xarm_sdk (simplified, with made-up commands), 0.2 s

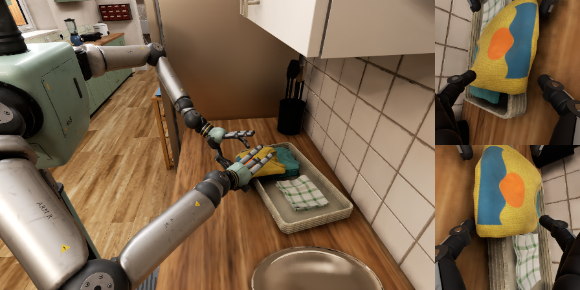R 639 -41 980, 61 64 -46, 58 4 82, 86, tips 0 -53 145, 23 101 131, 0 50 147, -23 103 129. L 627 72 980, 68 -54 -49, -60 -4 -80, 83, tips 0 51 145, 23 -102 129, 0 -50 147, -23 -102 129. Base. Camera 441 -658 1524, 12 83 -55, 98 -17 -4
right.set_servo_cartesian([639.2, -41.4, 980.1, 119.6, -20.2, 125.6])
right.set_gripper_position(577)
right.move_thumb(0.0, -53.0, 145.3)
right.move_index(23.0, 101.0, 130.7)
right.move_middle(0.0, 50.3, 146.7)
right.move_ring(-23.0, 102.8, 128.9)
left.set_servo_cartesian([627.1, 72.3, 980.5, -121.4, -20.4, -116.3])
left.set_gripper_position(556)
left.move_thumb(0.0, 50.6, 145.1)
left.move_index(23.0, -102.4, 129.3)
left.move_middle(0.0, -49.7, 146.5)
left.move_ring(-23.0, -102.4, 129.2)
base.move(0.0, 0.0, 0.0)

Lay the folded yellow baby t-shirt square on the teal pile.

right.set_servo_cartesian([638.7, -40.0, 977.1, 120.1, -19.9, 124.4])
right.set_gripper_position(539)
right.move_thumb(0.0, -49.0, 145.3)
right.move_index(23.0, 102.7, 128.9)
right.move_middle(0.0, 45.4, 146.7)
right.move_ring(-23.0, 101.8, 129.9)
left.set_servo_cartesian([631.1, 71.6, 980.5, -121.5, -19.9, -115.3])
left.set_gripper_position(553)
left.move_thumb(0.0, 51.3, 145.1)
left.move_index(23.0, -102.3, 129.4)
left.move_middle(0.0, -49.9, 146.5)
left.move_ring(-23.0, -102.0, 128.8)
